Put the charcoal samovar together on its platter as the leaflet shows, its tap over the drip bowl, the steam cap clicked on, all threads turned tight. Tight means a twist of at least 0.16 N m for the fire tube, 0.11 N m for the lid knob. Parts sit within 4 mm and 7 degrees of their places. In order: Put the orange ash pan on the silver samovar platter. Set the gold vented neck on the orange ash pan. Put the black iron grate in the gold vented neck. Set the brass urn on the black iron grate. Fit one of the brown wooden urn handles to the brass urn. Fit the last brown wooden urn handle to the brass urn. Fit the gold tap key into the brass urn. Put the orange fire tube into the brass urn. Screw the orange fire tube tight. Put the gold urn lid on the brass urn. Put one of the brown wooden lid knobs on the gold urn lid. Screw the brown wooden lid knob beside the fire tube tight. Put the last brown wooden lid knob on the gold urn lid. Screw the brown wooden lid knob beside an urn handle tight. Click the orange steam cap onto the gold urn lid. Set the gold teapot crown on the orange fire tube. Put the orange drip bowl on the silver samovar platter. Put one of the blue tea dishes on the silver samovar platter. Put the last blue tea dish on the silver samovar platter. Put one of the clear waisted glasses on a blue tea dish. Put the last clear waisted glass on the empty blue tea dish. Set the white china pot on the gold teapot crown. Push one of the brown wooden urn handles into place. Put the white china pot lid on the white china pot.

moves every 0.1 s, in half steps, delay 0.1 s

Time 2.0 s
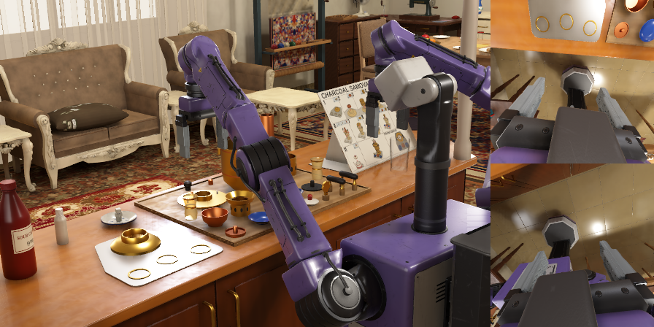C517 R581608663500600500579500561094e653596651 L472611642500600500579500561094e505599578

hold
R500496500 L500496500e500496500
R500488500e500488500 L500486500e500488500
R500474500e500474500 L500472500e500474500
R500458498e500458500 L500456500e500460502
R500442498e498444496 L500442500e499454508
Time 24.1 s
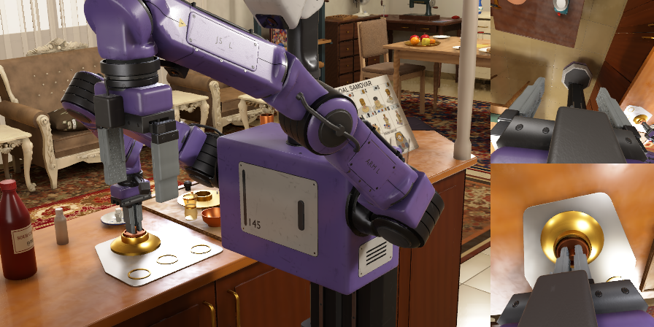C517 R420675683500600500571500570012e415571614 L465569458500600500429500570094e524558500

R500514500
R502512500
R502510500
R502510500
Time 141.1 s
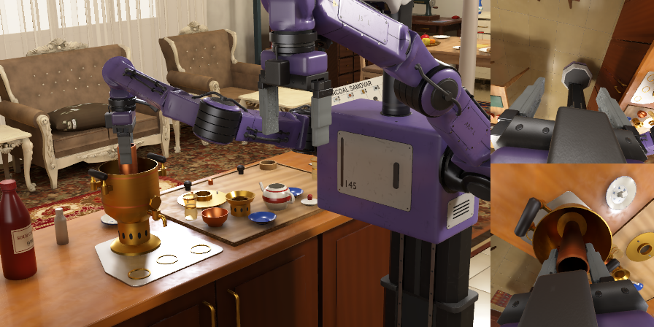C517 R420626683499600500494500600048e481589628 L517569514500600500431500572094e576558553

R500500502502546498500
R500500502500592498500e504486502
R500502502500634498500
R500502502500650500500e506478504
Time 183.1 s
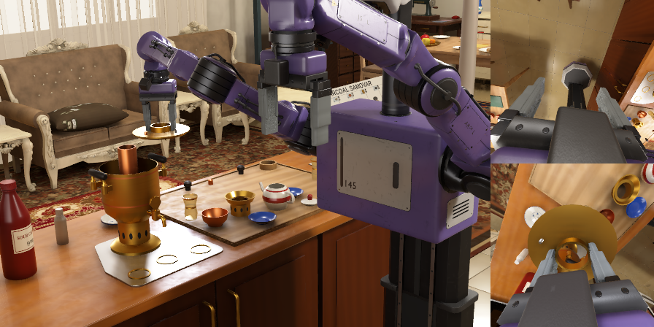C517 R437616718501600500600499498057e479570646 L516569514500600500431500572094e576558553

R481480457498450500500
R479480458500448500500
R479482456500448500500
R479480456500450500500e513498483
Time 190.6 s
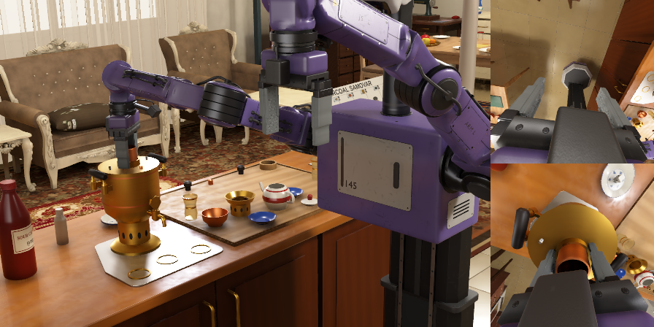C517 R420629683501600499517500599057e483580629 L517569514500600500431500572094e576558553

hold
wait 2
R500498500
R500480500e500496502
R500458500e503484508
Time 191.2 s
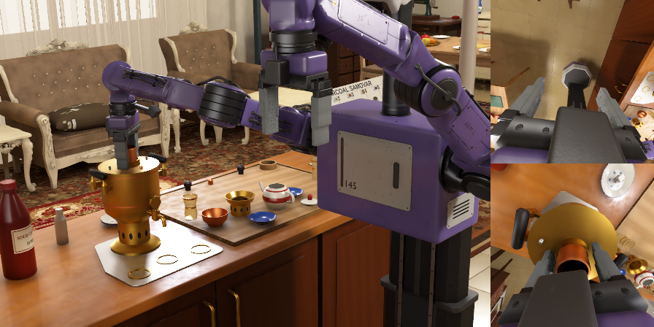C517 R420629683501600500517500599068e484580629 L516569514500600500431500572094e576558553

R500430500e507470514
R502414502
R503410508
R505420518500502500470
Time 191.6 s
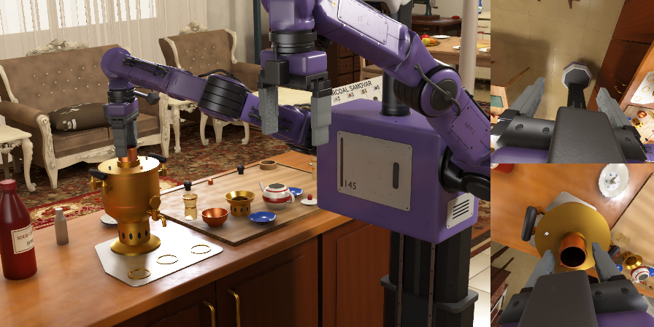C517 R420619683500600499517500599068e484577631 L516569514500600500431500572094e576558553

R511450541502508500500
R517482569500512500500e484492529
R524510600500518500500e469506535
R530526624500520500500e457514545
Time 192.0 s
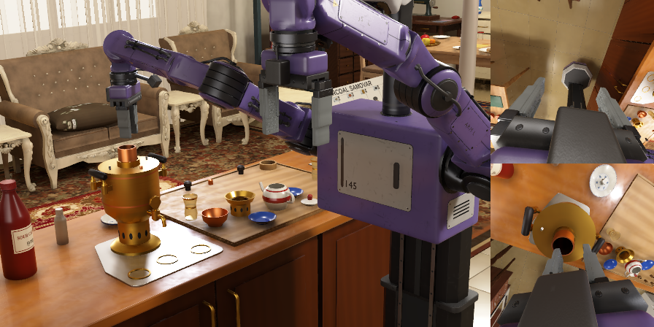C517 R422611689500600500521500598038e485571635 L517569514500600500431500572094e576559553

R535532640500524500500e454514558
R537534648502524500500e453514568
R539534647502524500500e452514578
R539534647502524500500e452516586
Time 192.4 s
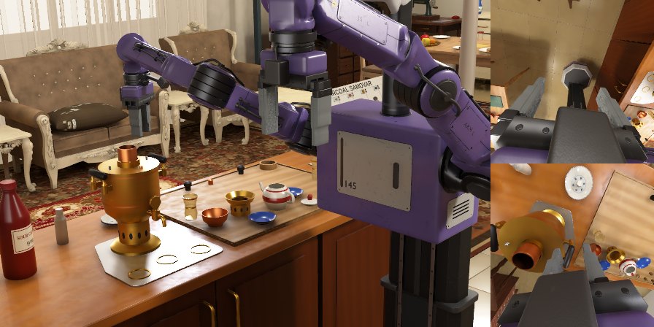C517 R426616710501600499533500595038e478573643 L516569514500600500431500572094e576559553

R539536647502526500500e457516592
R537536648502526500500e460518601
R538536650502526500500e466518609
R538534650500524500500e475518614
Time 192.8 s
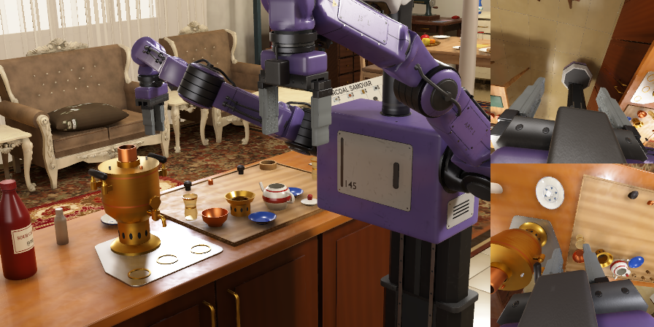C517 R432621733501600500545500589038e471575657 L516569514500600500431500572094e576558553

R538536650500524500500e481522620
R537538648500524500500
R537546646502524500500
R537556642502524502500
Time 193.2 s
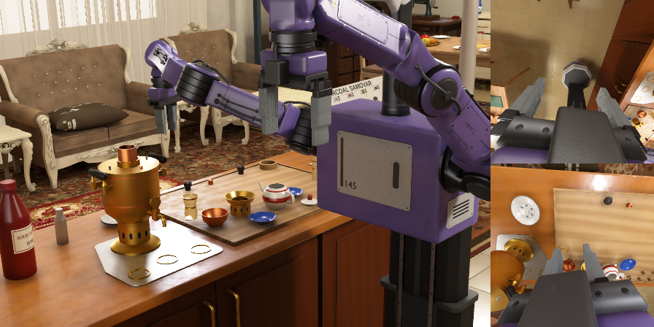C517 R438627756501600499556500583038e467578676 L516569514500600500431500572094e576558553

R534572632502524502500e507546616
R531588620502522502500e510554608
R526608604502518500500e509568596
R521622587502514500500
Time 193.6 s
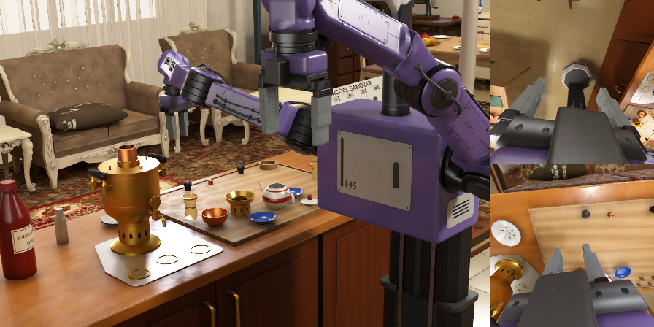C517 R443638776501600499566500575038e468584695 L517569514500600500431500572094e576558553

R515634565502510502500
R511636545502508502500
R506620526
R503596512
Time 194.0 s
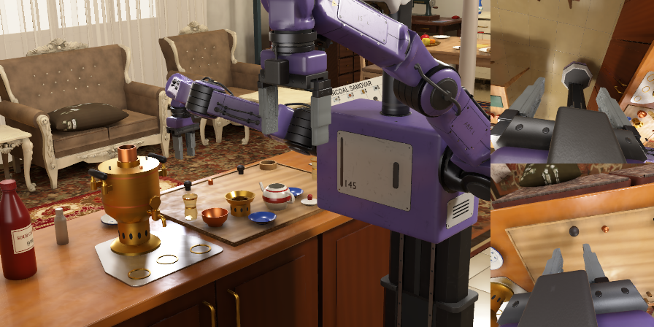C517 R446658787501600499570500571038e470594706 L516569514500600500431500572094e576558553

R500568504
R500546500
hold
R500512500
